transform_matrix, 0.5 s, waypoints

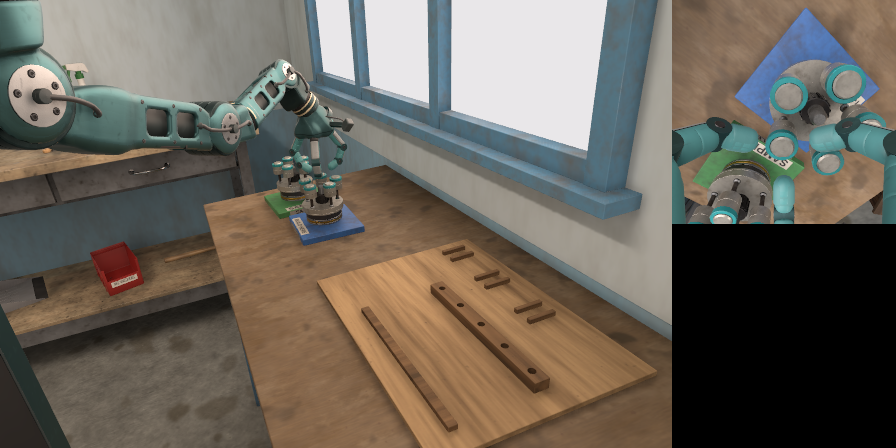R 505 479 126, 0 0 -100, -97 -23 0, 46, tips 0 -32 138, 27 16 139, -27 16 139. Base. Camera 286 -580 498, 20 88 -43, 96 -27 -10
matrix: 0.232 -0.973 0.003 0.505 -0.973 -0.232 0.001 0.479 0.000 -0.003 -1.000 0.126; gripper: 0.046; thumb: 0.000 -0.032 0.138; index: 0.027 0.016 0.139; middle: -0.027 0.016 0.139
base: 0.000 0.000 0.000

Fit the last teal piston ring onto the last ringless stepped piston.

matrix: 0.231 -0.973 -0.001 0.496 -0.973 -0.231 -0.001 0.448 0.000 0.001 -1.000 0.208; gripper: 0.070; thumb: 0.000 -0.043 0.151; index: 0.037 0.021 0.151; middle: -0.038 0.021 0.151
